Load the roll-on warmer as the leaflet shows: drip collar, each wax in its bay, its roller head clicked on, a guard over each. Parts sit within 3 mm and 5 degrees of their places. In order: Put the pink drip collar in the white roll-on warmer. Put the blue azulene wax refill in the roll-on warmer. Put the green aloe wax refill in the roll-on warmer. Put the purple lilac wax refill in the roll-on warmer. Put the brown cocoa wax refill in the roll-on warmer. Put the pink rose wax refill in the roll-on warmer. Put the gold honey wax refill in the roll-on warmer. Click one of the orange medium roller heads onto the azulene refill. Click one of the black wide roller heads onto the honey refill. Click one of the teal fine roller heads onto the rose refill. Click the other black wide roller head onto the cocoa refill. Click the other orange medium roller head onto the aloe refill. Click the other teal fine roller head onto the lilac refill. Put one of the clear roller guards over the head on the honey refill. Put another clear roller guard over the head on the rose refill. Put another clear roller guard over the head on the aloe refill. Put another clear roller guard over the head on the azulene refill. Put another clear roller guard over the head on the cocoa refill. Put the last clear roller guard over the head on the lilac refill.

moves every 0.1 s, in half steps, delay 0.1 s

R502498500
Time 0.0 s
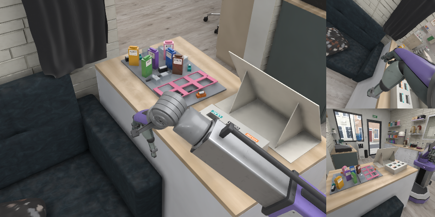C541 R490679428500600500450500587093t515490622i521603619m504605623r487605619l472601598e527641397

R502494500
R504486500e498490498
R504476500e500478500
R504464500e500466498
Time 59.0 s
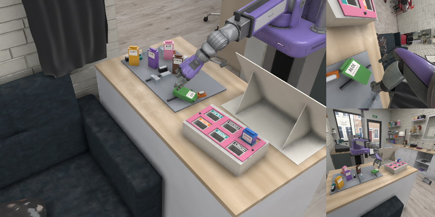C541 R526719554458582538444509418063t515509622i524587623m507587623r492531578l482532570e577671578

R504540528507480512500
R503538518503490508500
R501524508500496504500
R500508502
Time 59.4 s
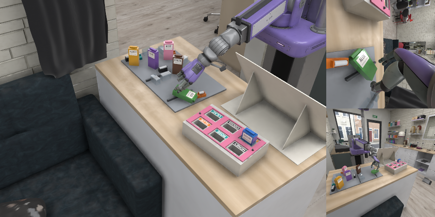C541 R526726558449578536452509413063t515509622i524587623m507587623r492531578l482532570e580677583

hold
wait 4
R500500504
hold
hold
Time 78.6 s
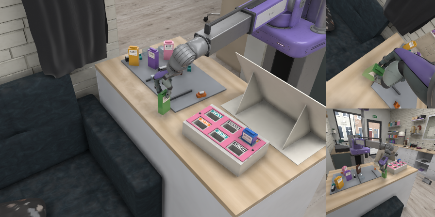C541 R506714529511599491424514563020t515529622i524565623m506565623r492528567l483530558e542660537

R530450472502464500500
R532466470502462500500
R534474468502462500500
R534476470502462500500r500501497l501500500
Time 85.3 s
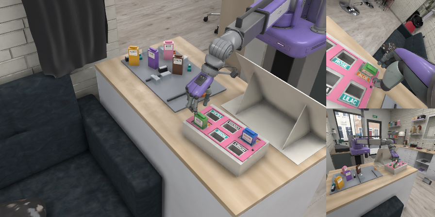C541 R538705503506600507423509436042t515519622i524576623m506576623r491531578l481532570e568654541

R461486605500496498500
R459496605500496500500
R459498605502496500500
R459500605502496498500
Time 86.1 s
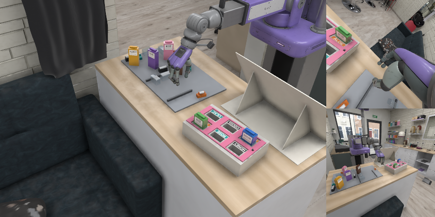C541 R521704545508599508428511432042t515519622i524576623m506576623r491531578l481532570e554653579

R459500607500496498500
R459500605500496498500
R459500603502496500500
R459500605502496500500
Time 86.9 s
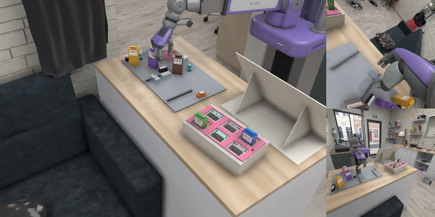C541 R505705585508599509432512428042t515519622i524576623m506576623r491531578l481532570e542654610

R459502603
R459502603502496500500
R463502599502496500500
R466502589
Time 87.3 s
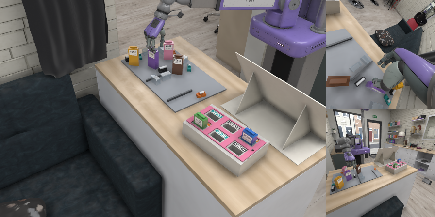C541 R496706609509599510434513426042t515519622i524576623m506576623r491531578l481532570e532654632

R476514562502498500500
R488522535
R497518512
hold
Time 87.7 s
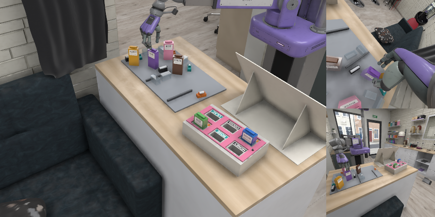C541 R492709618509599510435514425042t515519622i524576623m506576623r491531578l481532570e528657639

hold
R502498500
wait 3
R502498498
hold
hold
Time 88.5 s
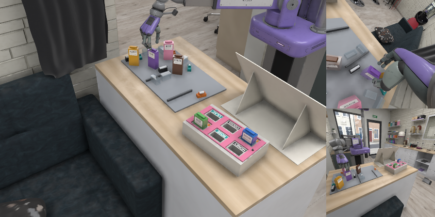C541 R492709617509599511435514425042t515519622i524576623m506576623r491531578l481532570e528657638

hold
R502510502
R502522500
R500534500
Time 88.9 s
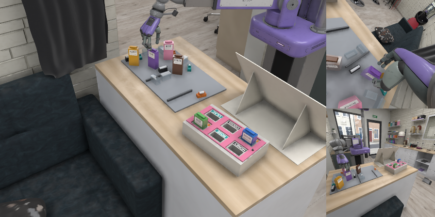C541 R493711618509599511435514425042t515519622i524576623m506576623r491531578l481532570e528657638

R500538500
R500536502
R502526502
R502514502
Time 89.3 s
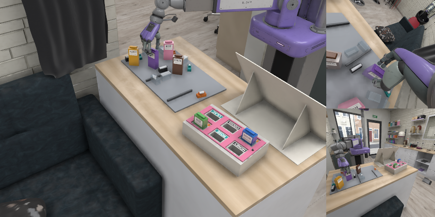C541 R492719617509599511435514425042t515519622i524576623m506576623r491531578l481532570e528665638

R502504500
hold
Rt500504500i500497500m500497500
Rt500505500i500496500m500495500
Rt500505500m500495500
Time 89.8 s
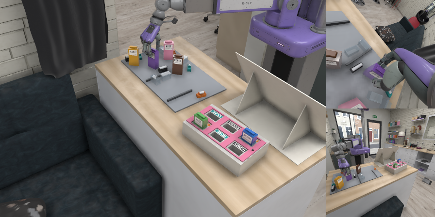C541 R493719617509599511435514425040t515520622i524576623m506575623r491531578l481532570e528665638

Rt500504500i500496500m500495500
Rt500504500m500495500
Ri500497500m500495500
Rt500504500i500497500m500495500
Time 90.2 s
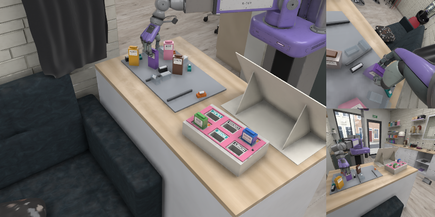C541 R493719617509599511435514425029t515526622i524570623m506569623r491531578l481532570e528665638

Rt500504500i500497500m500495500
Rt500499500i500497500m500499500
Ri500497500m500500499
Ri500497500
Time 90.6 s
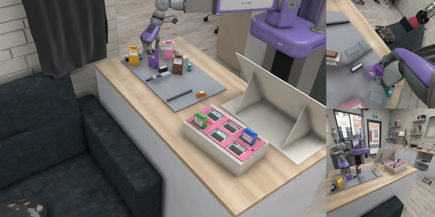C541 R493719617509599511435514425024t515527622i524567623m506565624r491531578l481532570e528665638

Ri500496500
Ri500497500
Rt500507499i499499500m500498500r500500499l501500500
Rt501513497i499497499m500495499r500499496l501499497
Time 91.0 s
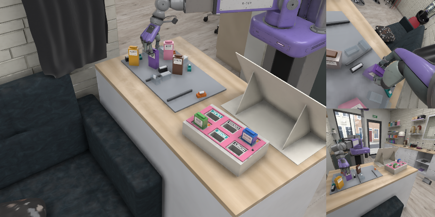C541 R493719617509599511435514425024t515525622i524564623m506565622r491531578l481532570e528665638

Rt502517495i499494498m500493498l502499496
Rt502514495i499493498r500499496
Rt501514496i499491498m499491497r500499496l502500496
Rr500499496l501500496
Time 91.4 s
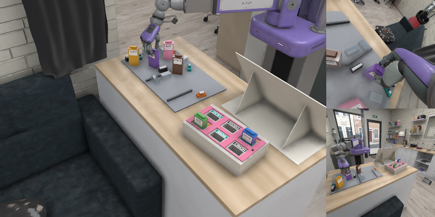C541 R493719617509599511435514425020t515529621i523565623m507565623r492530574l483531566e528665638

Rr500499496l501499496
Rt501515495r500499496l501500496
R500496502r500499496l501500496
R500480500r500499496
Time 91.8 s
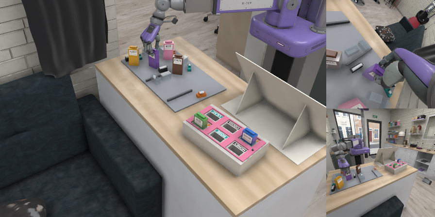C541 R493719617509599511435514425020t515528622i523564623m506564623r492529570l483531561e528665638

R504458496r500500496l500500498
R513432479500502500500
R525420460
R539432433500502502500m500492497r500500497
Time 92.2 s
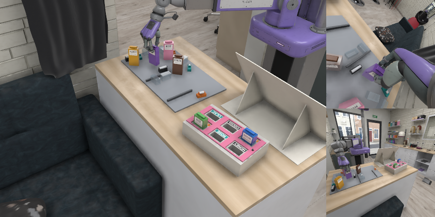C541 R493712616509599511434514426020t515529622i524564623m506564623r492529566l483531558e529659637

R550454414500502502500
R555476402500502502500
R559488398500502502500
R559494398500504502500
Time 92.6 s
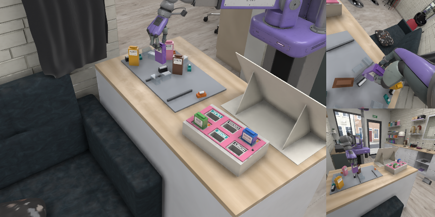C541 R502702599508599511433514427020t515529622i524564623m506564623r492528565l483531557e538651623

R559494398500504502500
R559494400
R559494400500502502500
R559492400
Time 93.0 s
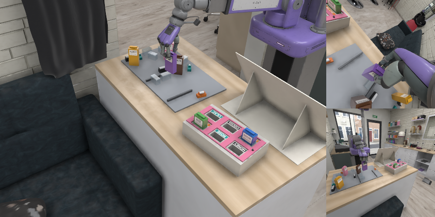C541 R516701576507599512431513429020t515529622i524564623m506564623r492528565l483531557e553650601

R559492398500504502500
R559494398
R559494400500502502500
R557494400500502502500
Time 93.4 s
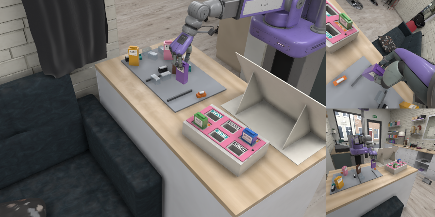C541 R528700554505599513429513430020t515529622i524564623m506564623r492528565l483531557e563649583

R559494400500504502500
R557494400
R559492400500502502500
R559492400500502502500
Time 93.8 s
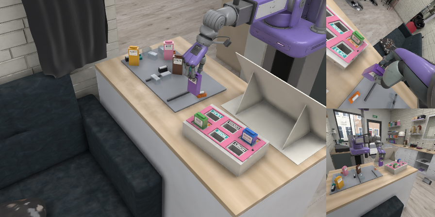C541 R540699533504599514428512432020t515529622i524564623m506564623r492528565l483531557e573648564

R557494402500502502500
R555494404498502502500
R550496412498502502500
R536508439
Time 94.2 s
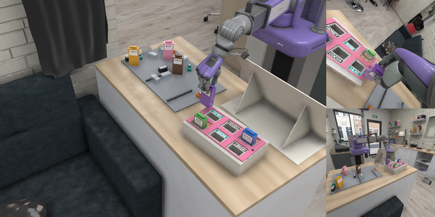C541 R552698512503599514426511433020t515529622i524564623m506564623r492528565l483531557e583648546

R522520466500502500500
R509516489
R502506500
hold
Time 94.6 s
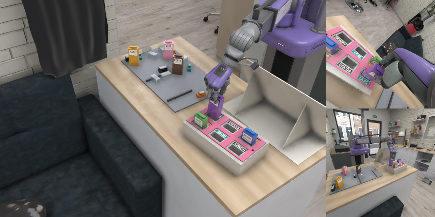C541 R555701505502599514426511434020t515529622i524564623m506564623r492528565l483531557e585651541

hold
hold
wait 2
R498496506
hold
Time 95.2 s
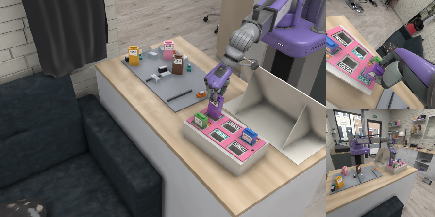C541 R555702506503599514426511434020t515529622i524564623m506564623r492528565l483531557e585651542

hold
R500496502
hold
hold
R500502502500500504500
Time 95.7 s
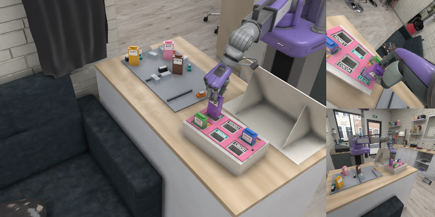C541 R555701506503599514426511434020t515529622i524564623m506564623r492528565l483531557e585651542

R502508500500500506500
R502512500t501514496m500491496l501500500
R502510500
R502506500
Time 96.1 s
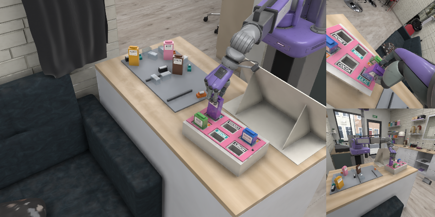C541 R555704506500599514425510434020t515528622i524564623m506564623r492528564l483531557e586653541

R504502500
R502502500498500500500
R500504504496500498500
R495506508494500494500
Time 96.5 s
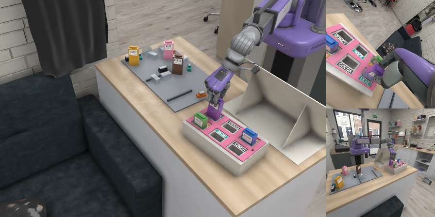C541 R556705505500599514425509434020t515528622i524564623m507564622r492528564l483531556e586654541

R493508513492500495500
R495504510494500496500
R498500506
hold
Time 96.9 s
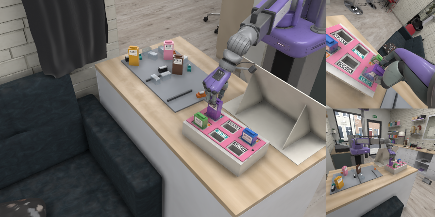C541 R555707506503599510426509434020t515528622i524564623m507564622r492528564l483531556e584656544

hold
R498512504498500496500
R496528506495502492500
R494540506496502494500
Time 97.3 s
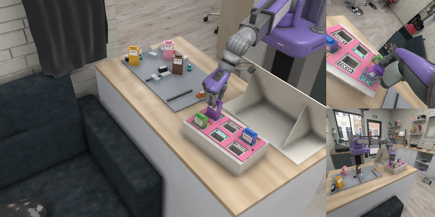C541 R555709506505599509426509434020t515528622i524564623m507564622r492528564l483531556e584656545

R498540504
R500534504
R500522504
R500512504
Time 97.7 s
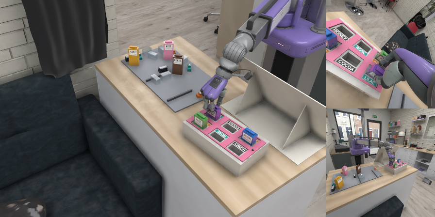C541 R554717507507600507425510434020t515528622i524564623m507564622r492528564l483531556e583664546

R500506502t501511497i499495499m499494498
Rt500504499i500498500m500498499r500500499
Rt500499500i500501500m500501500r500500501
Rr499500500
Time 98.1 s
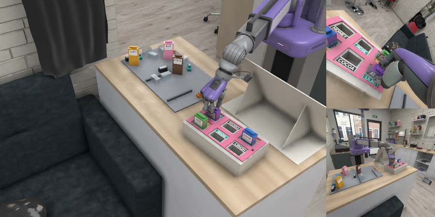C541 R554718507507600507425510434022t515527622i524565623m507565623r493528565l483531557e583665546

Rt500499500i500501500m500501500r500500499
Rt500499500i500501500r500500499
Rt500497500i500503500m500503500
Rt500494500i500507500m500507500r500500503l500500502
Rt500495500i500507500m500507500l499500508
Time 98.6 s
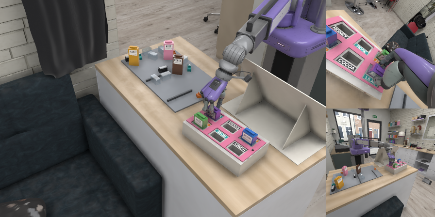C541 R554718507507600507425510434028t515525622i524567623m507567623r493528565l483531557e583665546

Rm500505500r499502507l499500506
Rt500499500i500502500r499501506l499501509
Rr499500505
R500494504r500501503l500502506
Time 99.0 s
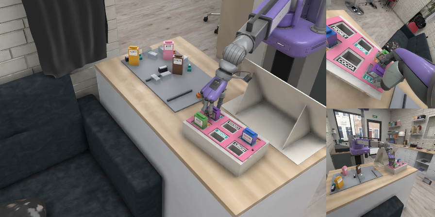C541 R554718507507600507425510434038t515521622i524573623m507574623r492529573l482531566e583665546

R498480504r500501503l501501502
R497460510500498500500t500499500i500502500m500502500l501501502
R492440527500494500500r500501502l500501502
R486430551500492498500i500502500
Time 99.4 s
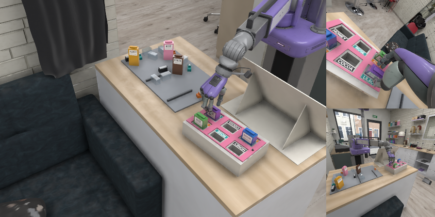C541 R554713508506600507426510433039t515520622i524575623m507575623r492530577l482532569e582662546

R478444580500486498500
R469470600500482498500
R465490609500480500500
R464496611502480500500
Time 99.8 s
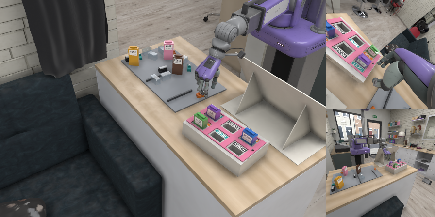C541 R549704524507599508433510426041t515520622i524576623m507576623r492531578l481533570e578653560

R466500613502480498500
R466502613502480498500
R464502613502480500500
R464500611502480500500
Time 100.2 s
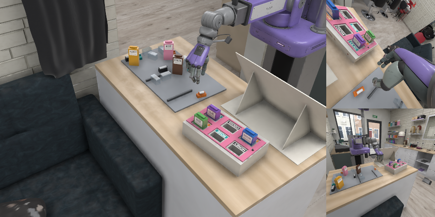C541 R540704550506599510446511416041t515520622i524576623m507576623r492531578l481533570e569654586

R464500613502480498500
R466500611502480498500
R466502611502480500500
R466502611502480500500
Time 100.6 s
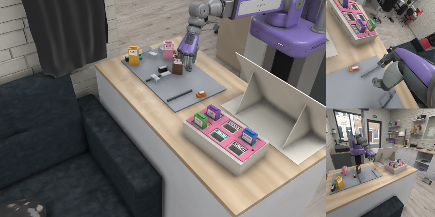C541 R534705570505599511457512410041t515520622i524576623m507576623r492531578l481533570e563654601

R466502611504482500500
R464500611504480500500
R467500605502480500500
R471504596502482498500
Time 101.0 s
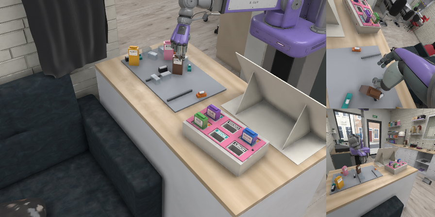C541 R527705592503599512471513405041t515520622i524576623m507576623r492531578l481533570e555654619

R479516568502488498500
R487524539
R495520514
hold
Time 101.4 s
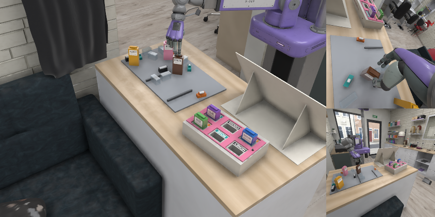C541 R523709604504599513478513403041t515520622i524576623m507576623r492531578l481533570e548657631

hold
hold
hold
R502498500
R502498498
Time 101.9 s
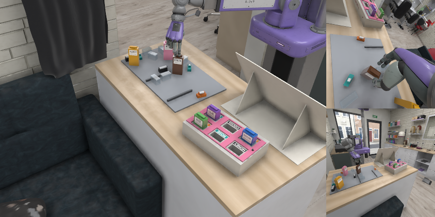C541 R523709604504599513477514404041t515520622i524576623m507576623r492531578l481533570e548657631

hold
hold
hold
R502510502
R502522502502498500500
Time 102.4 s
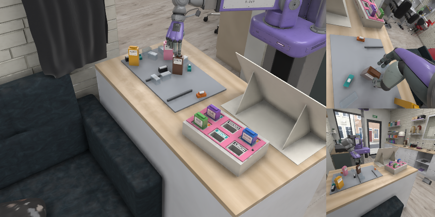C541 R523709604503599513477514404041t515520622i524576623m507576623r492531578l481533570e548657630

R502534502
R500540502
R500538502
R500526502
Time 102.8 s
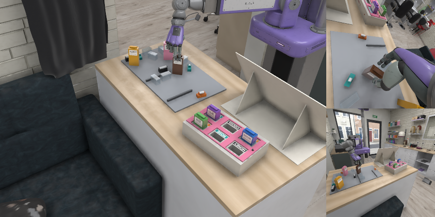C541 R523717604504599514478515403041t515520622i524576623m507576623r492531578l481533570e548664630

R502514500
hold
hold
R500498502t500502500i500498500m500498500
